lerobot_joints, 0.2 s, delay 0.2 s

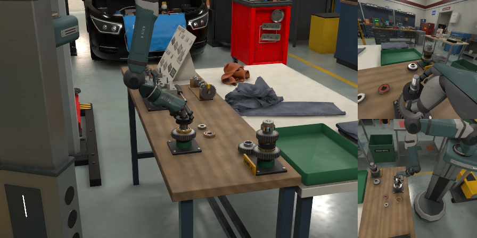R joints 71 78 115 -61 48, 242 -428 124, 53 -17 -83, -31 -95 0, 33, tips 15 16 124, 15 82 125, 6 45 63. Torso joints 974. Base. Camera -1202 -833 698, 90 26 -36, 27 -96 -2
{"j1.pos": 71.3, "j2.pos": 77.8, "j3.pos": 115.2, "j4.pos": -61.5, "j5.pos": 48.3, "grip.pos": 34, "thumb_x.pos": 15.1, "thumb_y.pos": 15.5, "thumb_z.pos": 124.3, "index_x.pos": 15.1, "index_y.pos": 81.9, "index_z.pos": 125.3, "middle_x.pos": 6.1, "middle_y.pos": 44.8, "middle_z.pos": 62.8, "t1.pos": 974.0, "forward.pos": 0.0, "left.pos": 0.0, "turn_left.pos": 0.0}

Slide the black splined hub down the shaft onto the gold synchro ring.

{"j1.pos": 71.3, "j2.pos": 79.5, "j3.pos": 113.5, "j4.pos": -61.4, "j5.pos": 48.3, "grip.pos": 16, "thumb_x.pos": 21.1, "thumb_y.pos": 66.5, "thumb_z.pos": 102.3, "index_x.pos": 21.7, "index_y.pos": 29.1, "index_z.pos": 103.7, "middle_x.pos": 6.1, "middle_y.pos": 44.8, "middle_z.pos": 62.9, "t1.pos": 973.9, "forward.pos": 0.0, "left.pos": 0.0, "turn_left.pos": 0.0}
